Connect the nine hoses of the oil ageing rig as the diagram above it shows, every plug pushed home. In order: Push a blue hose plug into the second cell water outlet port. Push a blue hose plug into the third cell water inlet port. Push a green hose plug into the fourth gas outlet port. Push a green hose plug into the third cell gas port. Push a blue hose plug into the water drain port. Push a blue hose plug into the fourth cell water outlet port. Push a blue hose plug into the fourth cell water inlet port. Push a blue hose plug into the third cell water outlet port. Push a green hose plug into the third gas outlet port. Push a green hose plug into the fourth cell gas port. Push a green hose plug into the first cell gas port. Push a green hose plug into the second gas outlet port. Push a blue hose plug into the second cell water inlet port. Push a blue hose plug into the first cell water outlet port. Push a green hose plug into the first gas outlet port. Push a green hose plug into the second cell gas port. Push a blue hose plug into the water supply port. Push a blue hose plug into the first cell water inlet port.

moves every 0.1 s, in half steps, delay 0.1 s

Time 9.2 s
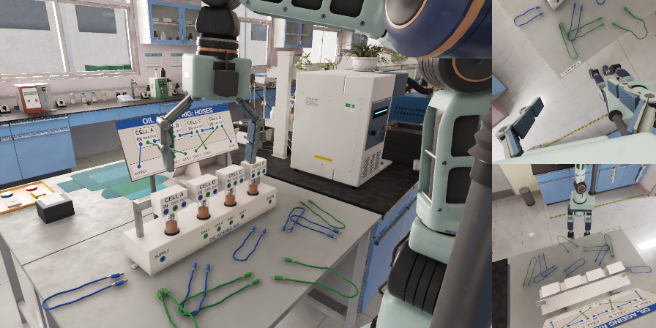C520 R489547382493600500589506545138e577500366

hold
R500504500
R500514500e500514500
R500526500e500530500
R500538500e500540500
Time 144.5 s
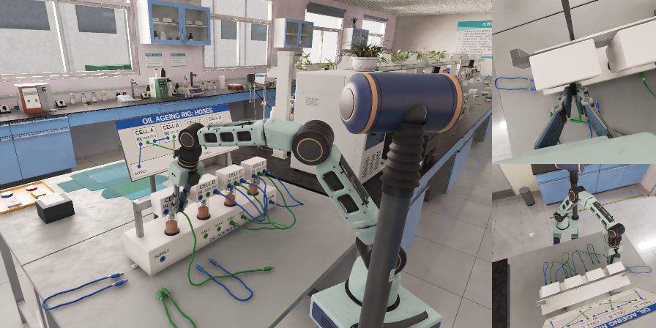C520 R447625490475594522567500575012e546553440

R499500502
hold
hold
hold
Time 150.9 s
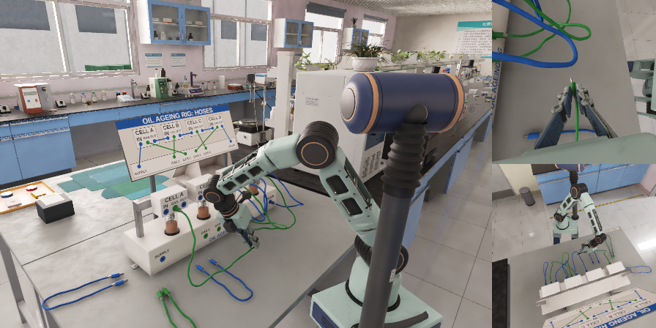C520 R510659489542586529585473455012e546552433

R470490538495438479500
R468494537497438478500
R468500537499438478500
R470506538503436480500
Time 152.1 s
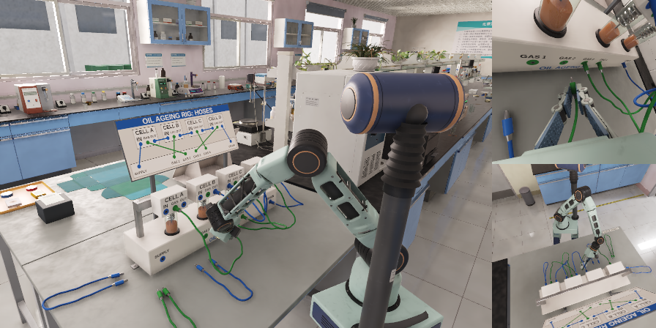C520 R490665512508567574552434554012e540557431

R481506519
R490500509
R497500503
hold
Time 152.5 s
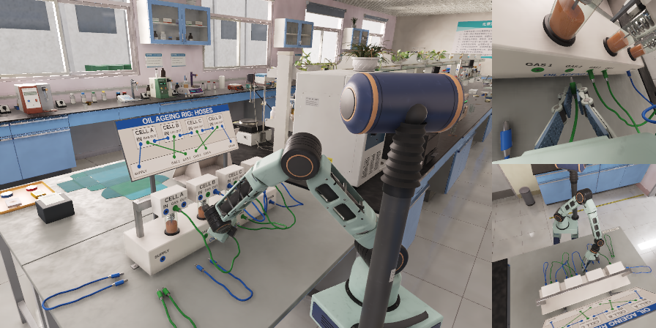C520 R487667516505566575549433556012e537559432

hold
R494498506
R485498512
R485500514
R485500512502500501500
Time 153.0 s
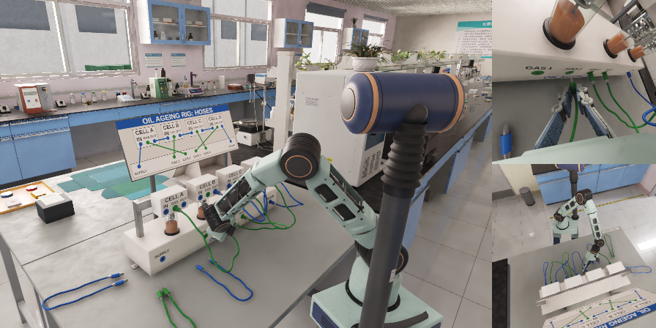C520 R485667517505566575550433556012e536560433

R485500514
R484498516502498501500
R486500514
hold
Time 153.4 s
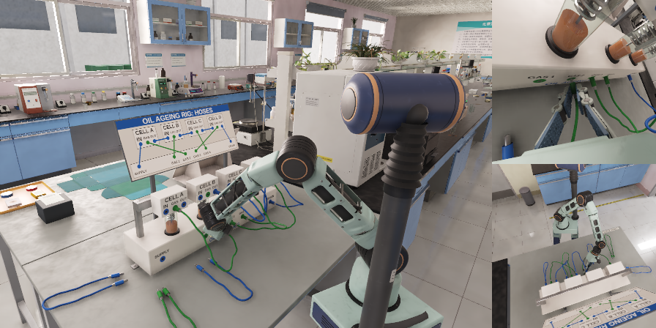C520 R482667519505566575549433555012e534562434

hold
R486498516503496503500
R476496526504496506500
R473496529504496506500
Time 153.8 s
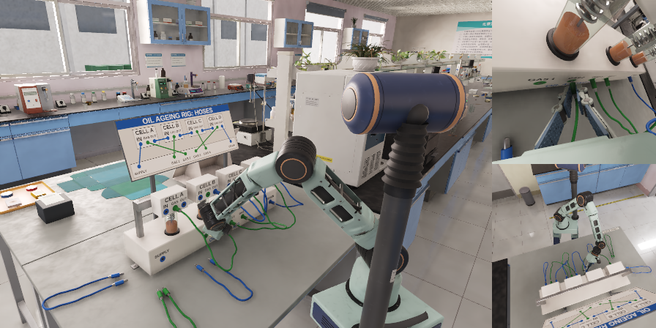C520 R482667520504565576549433555012e534562434

R472494531
R476494527
hold
hold
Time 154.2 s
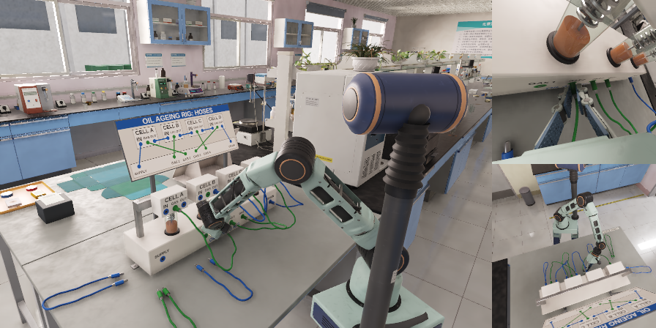C520 R481667521505566575549433555012e533563435

R479496524
R491498514503496503500
R502500501501498503500
R504500499
R504500499502500501500
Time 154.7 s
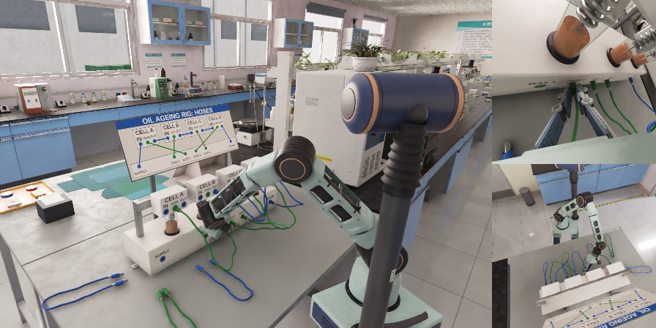C520 R481667521504566575549433556012e534562435

hold
hold
R503500499500502500512
R502500501
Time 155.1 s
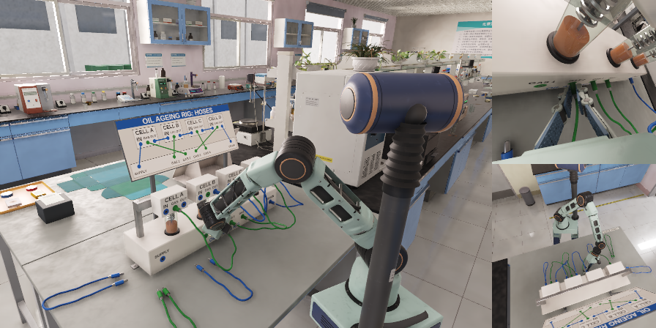C520 R481667521504565576550433555013e534562434

hold
hold
R499500497
hold
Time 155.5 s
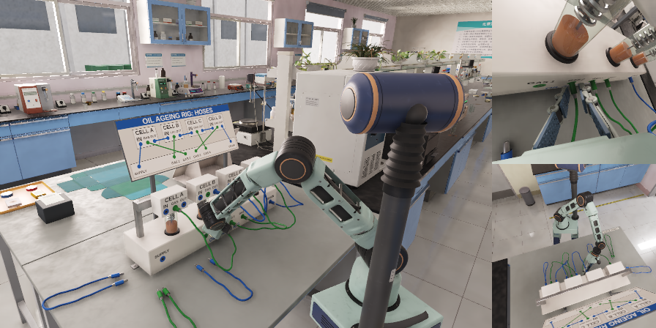C520 R481667521504565576550433555024e534562434

hold
hold
R493484489
R489470477
R490462475490500505500
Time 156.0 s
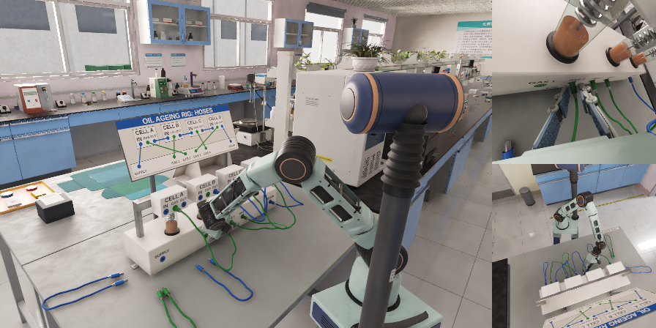C520 R480664519504565576550433555024e536561433

R491464482479502512500
R495468490469504517500
R494474487464504519506
R493478483463504521500
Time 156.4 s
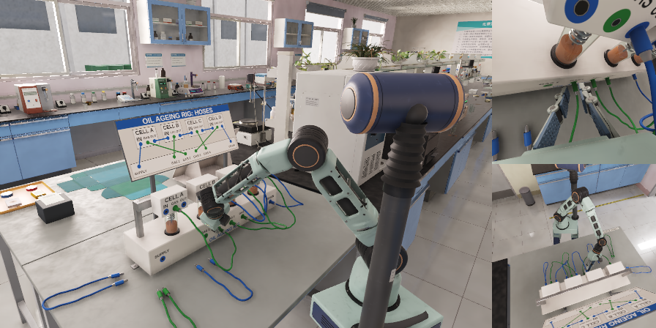C520 R479658515500575566555445563024e543554438

R495484479463504521500
R497494473464504519500
R499500472464504519500
R500508470464502519500
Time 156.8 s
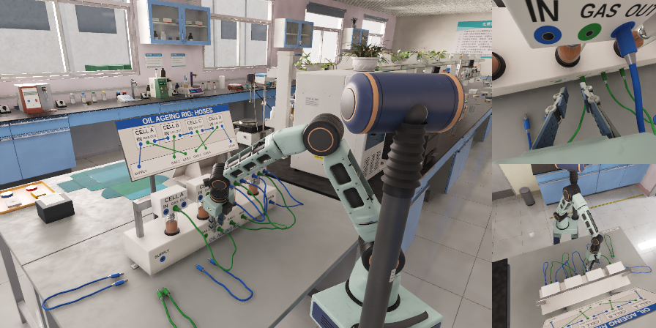C520 R477655511489590543564473572030e554549447

R500514468466502520500
R503524456476502513500
R505534443490502505500
R505538430
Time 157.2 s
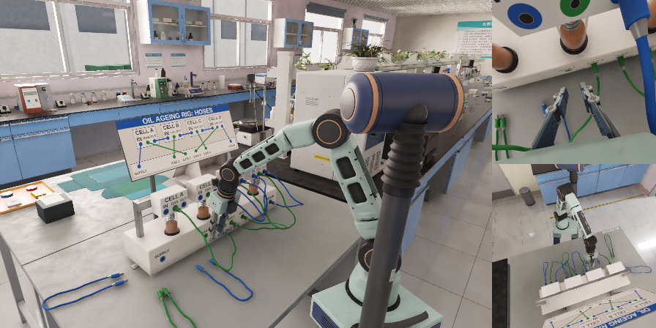C520 R478658503478595522567499574030e560546452

R507534426
R508516435
R505500451
R501502473
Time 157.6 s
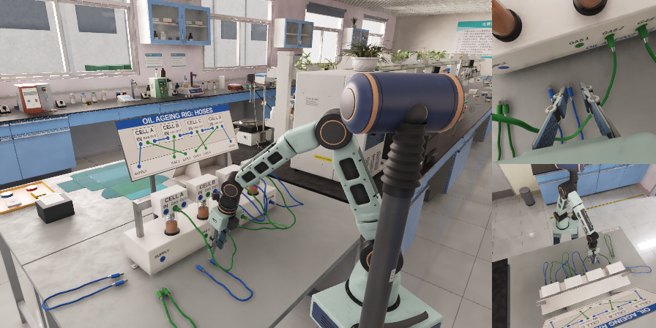C520 R479664488477595521567499574030e560545447

R500510489
R498510499
R500504500
hold
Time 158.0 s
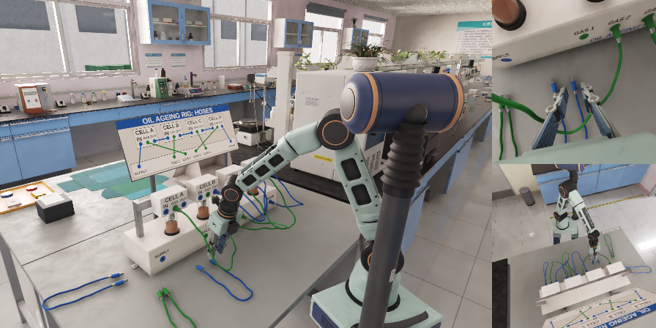C520 R479665485477595521567499574030e560545445

R500500500
R499502502
R497518501
R496534501497504501500
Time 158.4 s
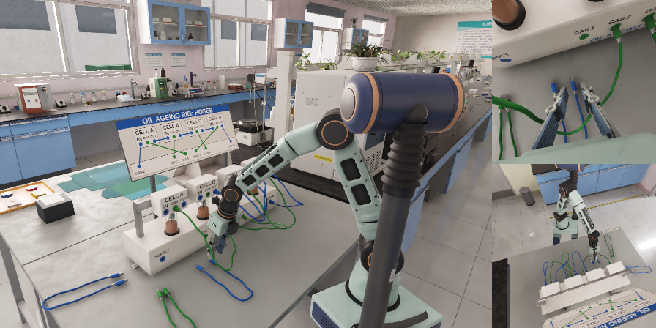C520 R479666485477595521567500574030e560545446

R497540501
R499536504
R497526501
R497518501
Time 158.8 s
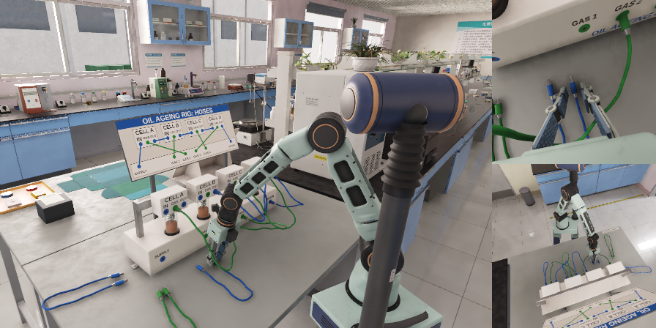C520 R478674485477595520569501573030e555548447

hold
R500504500
R500504500500500500470
hold
hold
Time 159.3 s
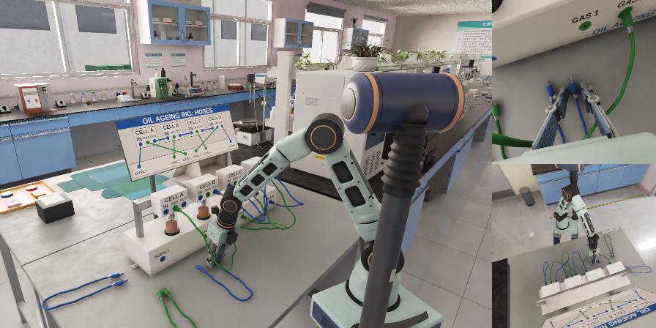C520 R478675485477595521568500573030e554549447

R498504499500500500500
hold
hold
hold
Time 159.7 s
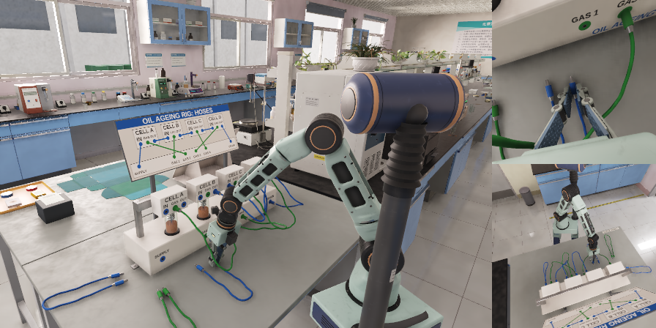C520 R478675485477595521569500573013e553549447

hold
R501478498497500503500
R504452499495500507500
R508426513492500512500
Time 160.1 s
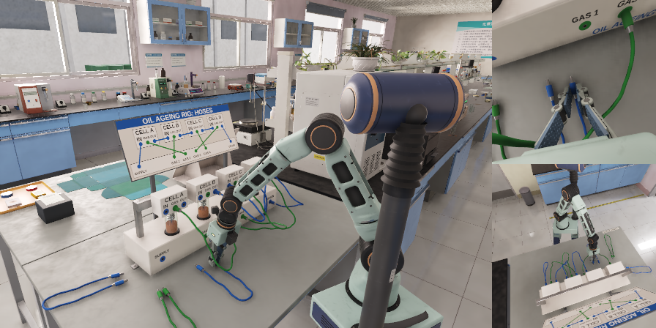C520 R478674485477595520569501573012e555548447

R509414529488500517500
R508406543488498517500
R506402551492498512500
R498400548497498503500
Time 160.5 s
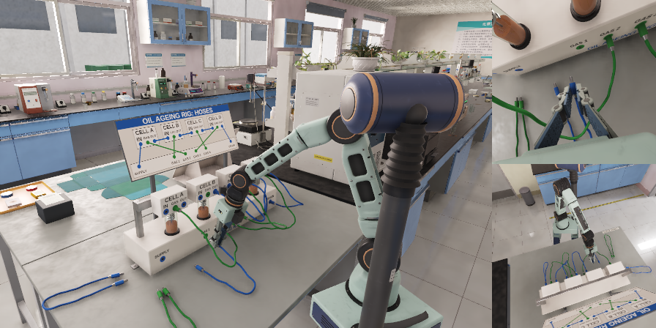C520 R480656490466593513567514572012e570542450

R492400542504498495500
R485406537511500487500
R478418533512500483500
R472440532512500485500
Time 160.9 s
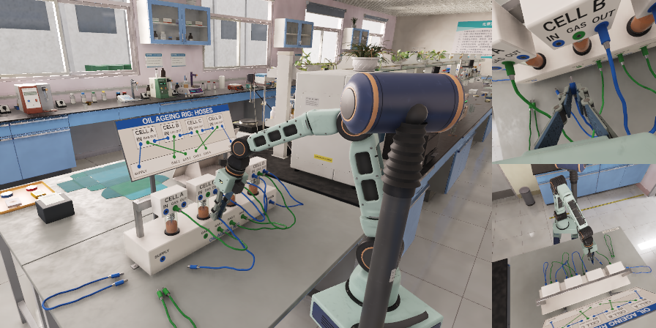C520 R479634500468594515567511574012e574541449

R470462530508500490500
R472484524504500495500
R479498518503500497500
R488502509
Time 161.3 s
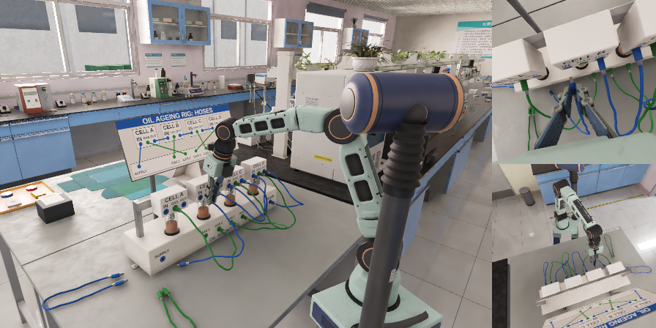C520 R473625506476595520567501574012e566544452

hold
hold
hold
hold
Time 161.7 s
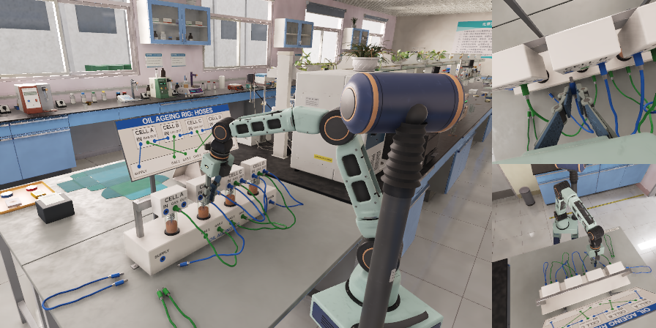C520 R471625507477595521567500574012e565545453

hold
hold
hold
hold
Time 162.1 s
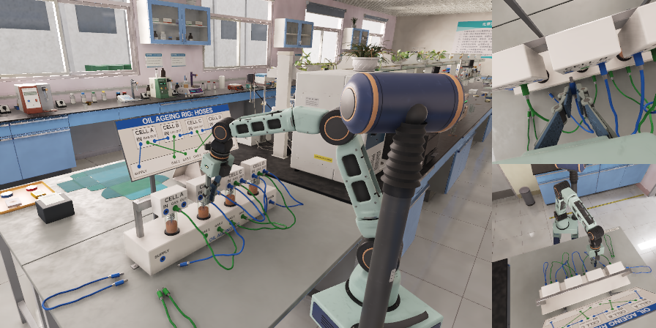C520 R471625507477595521567500574012e565545453

hold
hold
hold
hold
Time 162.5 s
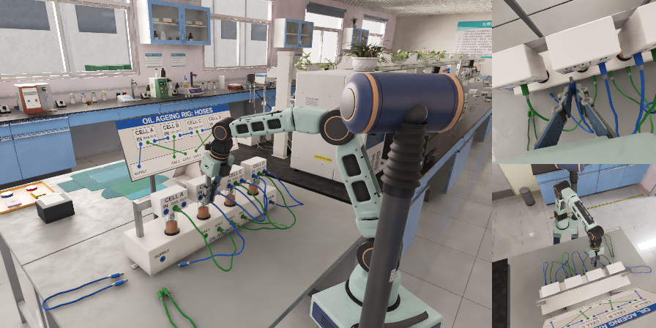C520 R471625507477595521567500574012e565545453

R499500502
R497500503
R494502506500498500500
R488502509
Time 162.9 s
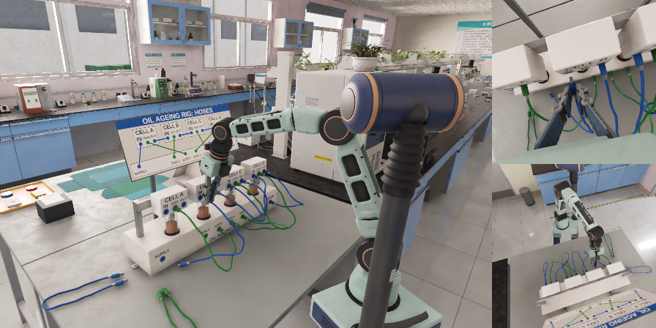C520 R471625507477595521567500574012e564545453

R487500512
R485500514
R483500517502500501500
R479500522505500504500
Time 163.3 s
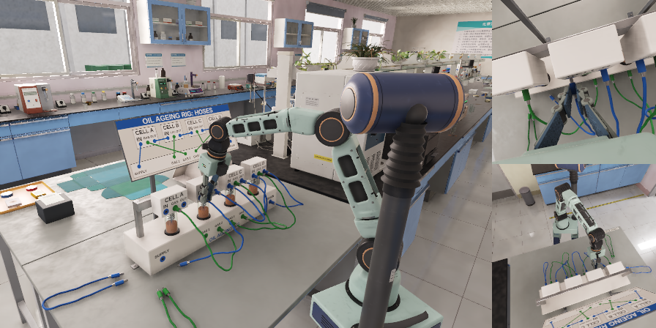C520 R468625510477595520567500575012e561546455

R476498527506500506500
R473498529
R475498529
R476498527
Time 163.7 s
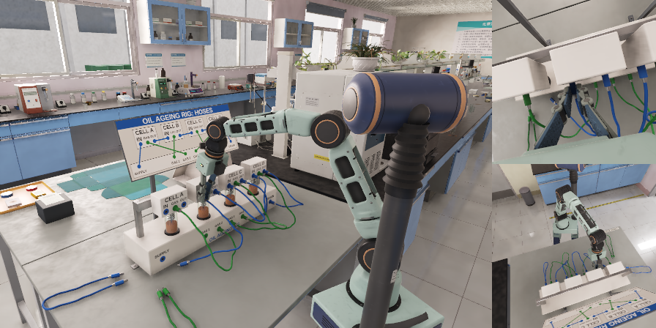C520 R466625511477595521566500575012e559548457

R476498527507502509500
hold
R479498524
R491500514504500506500
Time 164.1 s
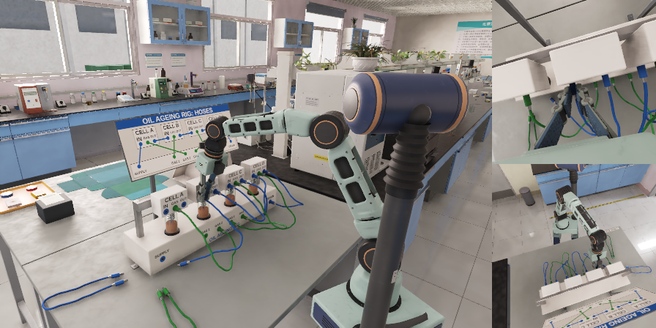C520 R466625511478595521567500574012e558549457

R502500501503500503500
R505500498
hold
hold
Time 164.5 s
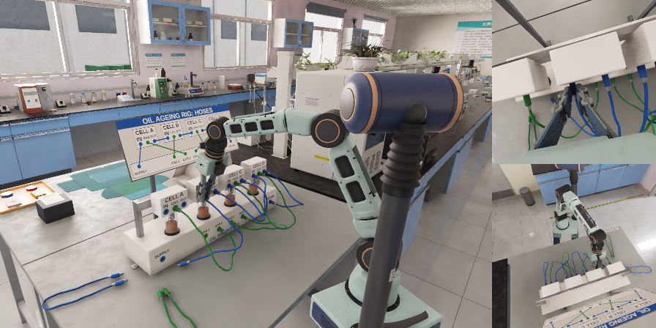C520 R466625511476595522567500574012e560547456

R502500501500500500512
R499500502
hold
hold
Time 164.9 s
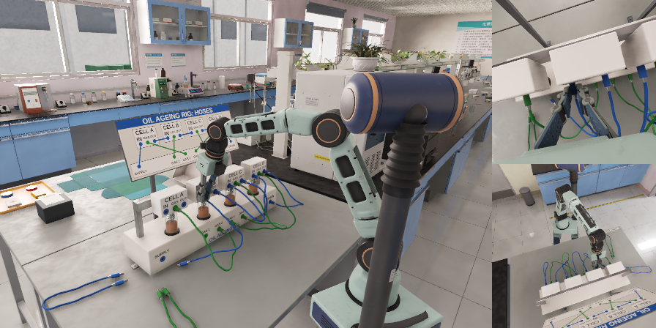C520 R466625511476595522567500574019e560547456

hold
R501480496
R499460491
R488448475
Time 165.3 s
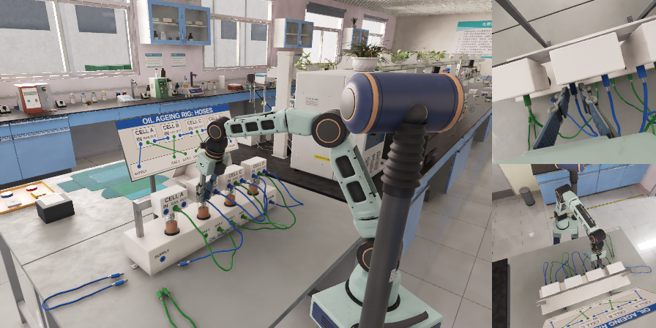C520 R466624511476595522567500574024e561547456

R475452455
R463462430
R459474411501496498506
R460492408501486490500
